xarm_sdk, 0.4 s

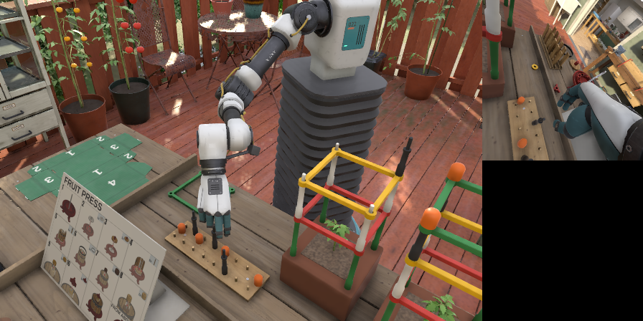R 496 -598 203, 0 0 -100, 97 -23 0, 28, tips 15 25 124, 24 68 126, 6 68 126, -10 41 66, -21 39 59. Base. Camera 1103 -754 869, -76 26 -59, 32 95 0
arm.set_servo_cartesian([495.7, -598.3, 202.9, 180.0, 0.0, 76.7])
arm.set_gripper_position(245)
arm.move_thumb(14.7, 25.4, 124.4)
arm.move_index(23.6, 68.1, 125.5)
arm.move_middle(6.1, 68.1, 125.6)
arm.move_ring(-10.3, 40.6, 65.6)
arm.move_little(-21.3, 39.4, 59.4)
base.move(0.0, 0.0, 0.0)

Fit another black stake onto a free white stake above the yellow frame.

arm.set_servo_cartesian([496.0, -598.1, 126.8, 179.9, 0.1, 76.7])
arm.move_thumb(14.7, 25.1, 124.3)
arm.move_index(23.3, 68.6, 125.5)
arm.move_middle(6.1, 68.8, 125.5)
arm.move_ring(-10.4, 40.6, 65.4)
arm.move_little(-21.6, 39.4, 58.7)
